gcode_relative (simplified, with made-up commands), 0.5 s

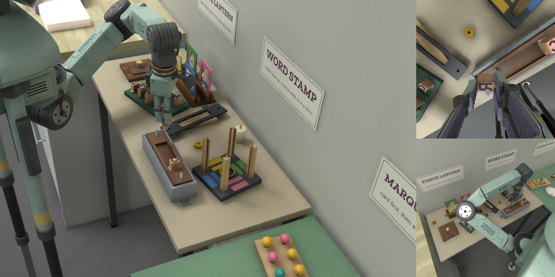R 466 -232 148, 6 5 -100, -79 -61 -8, 24. Base. Camera -216 -1160 990, 53 57 -63, 76 -64 5

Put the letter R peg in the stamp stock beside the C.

G91 G1 X-34.2 Y-62.5 Z-4.4 A1.0 B-1.0 C-43.2 S18.2
